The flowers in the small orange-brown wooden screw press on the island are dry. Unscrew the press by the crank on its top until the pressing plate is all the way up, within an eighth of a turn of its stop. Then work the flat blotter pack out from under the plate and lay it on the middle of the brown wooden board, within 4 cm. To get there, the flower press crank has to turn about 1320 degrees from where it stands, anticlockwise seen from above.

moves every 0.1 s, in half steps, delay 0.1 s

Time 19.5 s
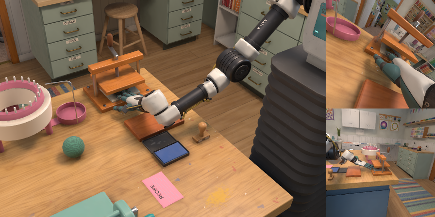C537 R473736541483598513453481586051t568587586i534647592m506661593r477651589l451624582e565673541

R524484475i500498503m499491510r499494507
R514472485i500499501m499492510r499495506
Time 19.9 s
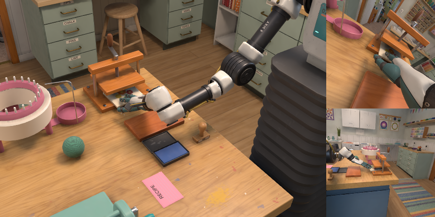C537 R477731534487599506452488587046t568587586i534644596m506653602r477643599l451624582e570676541

R508474493m500502498r500503496
Rm500505495
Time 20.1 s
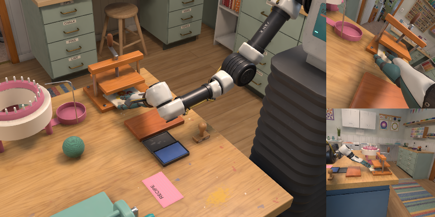C537 R477728534488599505452489587045t568587586i534645595m505650605r477642601l451624582e570676541

Rm501506494r501504495
R502496501m501504495r500504495
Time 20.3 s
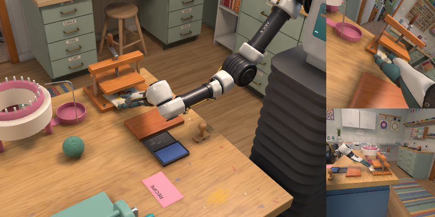C537 R478727533488599505452490587047t568587586i534646594m505653603r477643600l451624582e570677541

Rr500504495
Rr500504495
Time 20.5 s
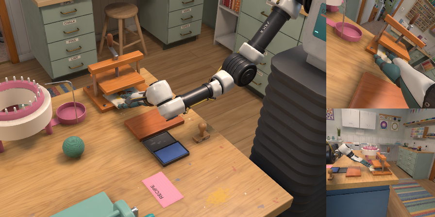C537 R478727533488599505452490587048t568587586i534646594m506656599r477643599l451624582e570676541

R503500500503500502500m500501499r500504495
R501506498506500505500
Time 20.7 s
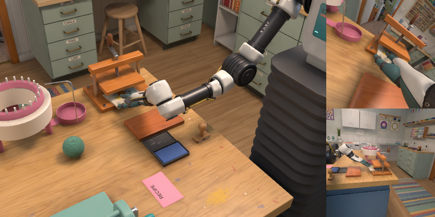C537 R478727534488599505452490587049t568587586i534646594m506657598r477645597l451624582e570677541

R496516499511500508500
R486524505517502510500
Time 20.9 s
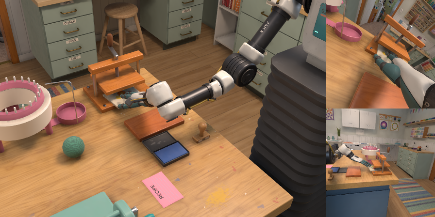C537 R478728534486599507453487587049t568587586i534646594m506657597r477648594l451624582e570676540

R480526517516502509500
R475520534510500507500
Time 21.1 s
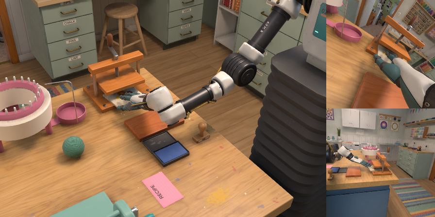C537 R476731535483597514454479586049t568587586i534646594m506657597r477648593l451624582e567674538

R474514541505500504500
R479508534
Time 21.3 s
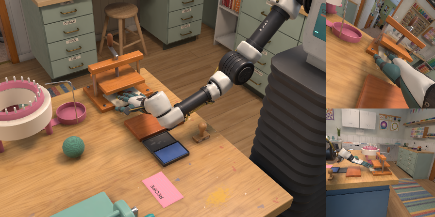C537 R473733537481597516454477586049t568587586i534646594m506657597r477648593l451624582e566673539

R487506520
R498512509496500499500
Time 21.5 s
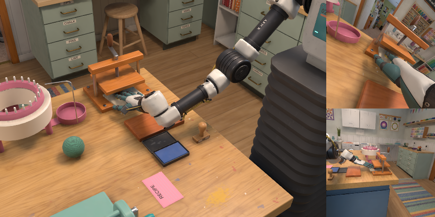C537 R470735542481597517454476586049t568587586i534646594m506657597r477648593l451624582e563671540

R503516500494500498500
R504516498494500498500
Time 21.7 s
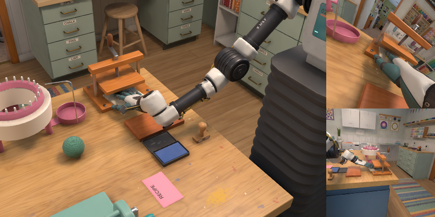C537 R470736542481597516454477586050t568587586i534646594m506658596r477649592l451624582e562671540

R506516499494500498500
R506516499i500501499m499497504r500497504
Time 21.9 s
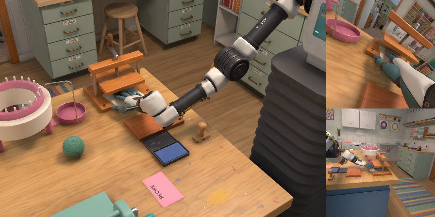C537 R470737542481597516454477586050t568587586i534646593m506659594r477650590l451624581e562670540

R509512494492498494500m499496506r500496505
R515508484488498493500m499495507r499495506l500498502
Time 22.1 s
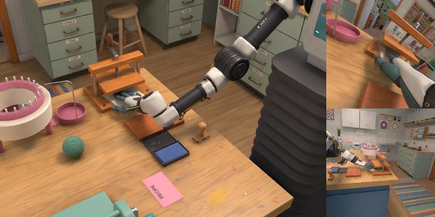C537 R470737542481597516454477586051t568587586i535647592m506660593r477651589l451625580e562670539

R522504474485498494500m499494508r499494508l500498503
R528502466483500492500i500499501r499495507
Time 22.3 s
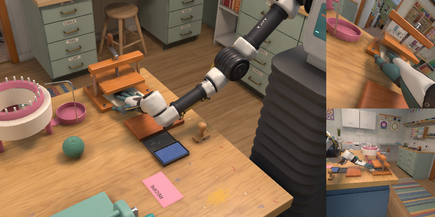C537 R470737541482597515453479586052t568587586i534648591m506661592r477651588l451625580e563671540

R533502462483500490500m499492510l500498503
R532502461483500490500i500498502m499492511r499493509
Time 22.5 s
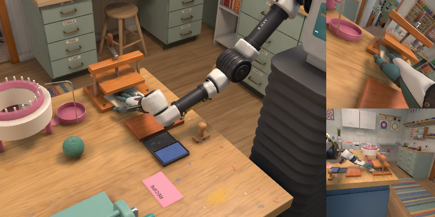C537 R472736539483598511453482586052t568587586i534647591m506661592r477651588l451625581e565672540

R530508463485500494500i500498503m499491512r499492510l500498502
R529516464r499492511
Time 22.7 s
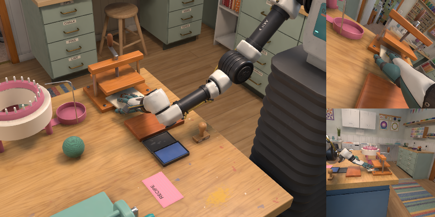C537 R475735535486599508452486587051t568587586i534647592m506661592r477651588l451624582e567674539

R524510471m500489514l500500499
R516494482i499500500m499488516r500493509l500501498
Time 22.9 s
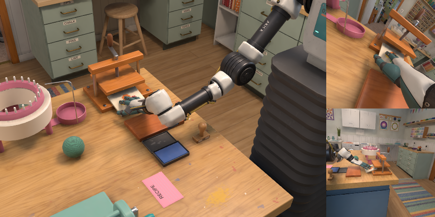C537 R477735532485599507452487587051t568587586i534646593m506661591r477649592l451622584e569674538

R511470488i500501499m500488515
R512450491m500490512l500501500
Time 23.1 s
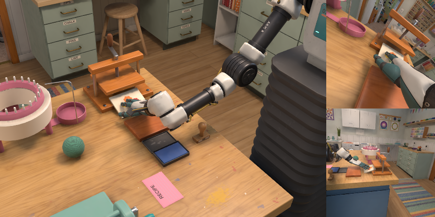C537 R478734530486599506452488587049t568587586i534645594m505658597r477646596l451623582e570675537

R510450493r500502498l500501500
R506470495m500504495r500505494
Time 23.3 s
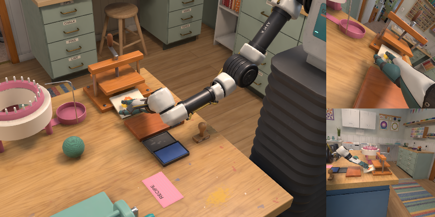C537 R479729529487599504452490587045t568587586i534646593m505649608r477642600l451624581e572676538

Rm500508491r500505494
Rm500508491
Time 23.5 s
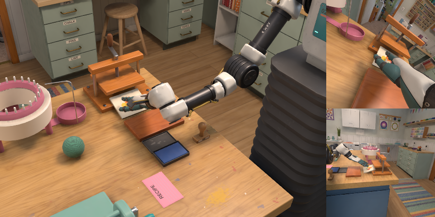C537 R480727529487599503452491587045t568587586i534646593m505649607r477645597l451624582e572676538

hold
R501494498501498498500
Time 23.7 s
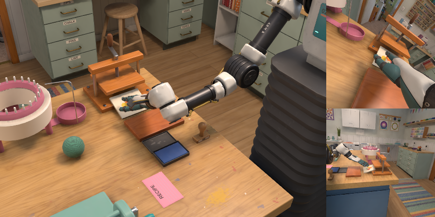C537 R480727528487599503452491587049t568587586i534646593m505656599r477647594l451624582e572676538

R498488496501494498500
R494480495502490497500
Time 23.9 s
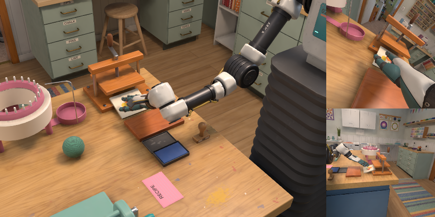C537 R480727528488599503452491587049t568587586i534646593m505657598r477648594l451624582e571676538

R486468492506482495500
R480460490509474492500
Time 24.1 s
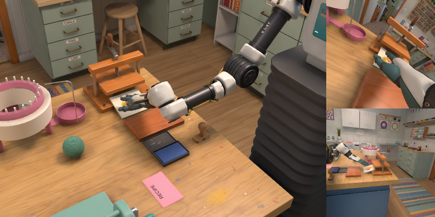C537 R479725528489599504448491585049t568587586i534646593m505657598r477648594l451624582e570675538

R477456490512468491500
R478458496512466491500
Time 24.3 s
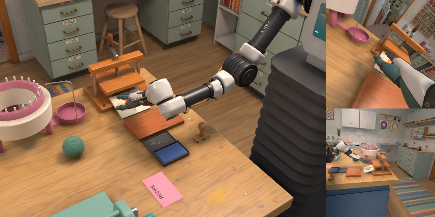C537 R476721527492599507439490579049t568587586i534646593m505657598r477648594l451624582e569674537

R480462503512464491500
R483470512512464491500
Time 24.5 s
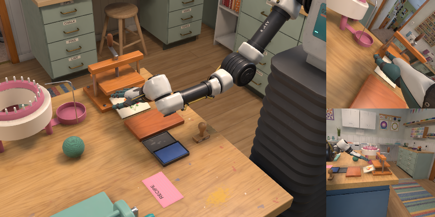C537 R474717527494599510429489570049t568587586i534646593m505657598r477648594l451624582e568674538

R486476519512464491500
R489480524510464493500
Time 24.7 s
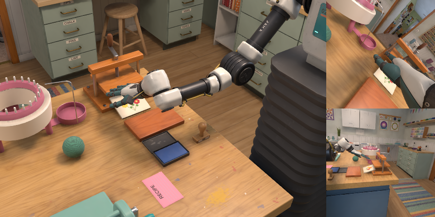C537 R472715528496599512423489562049t568587586i534646593m505657598r477648594l451624582e568674539

R492486527509462494500
R496492532510462497500
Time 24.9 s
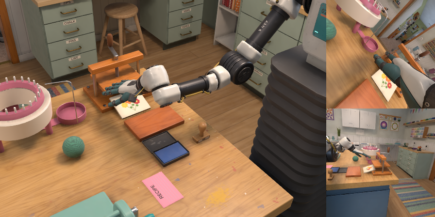C537 R470713531497599516413489549049t568587586i534646593m505657598r477648594l451624582e568676544

R499496534510462497500
R502498534510464497500
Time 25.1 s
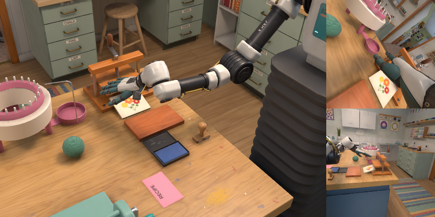C537 R470712534495598519407489536049t568587586i534646593m505657598r477648594l451624582e569678548

R505500534510462497500
R506500532508462499500
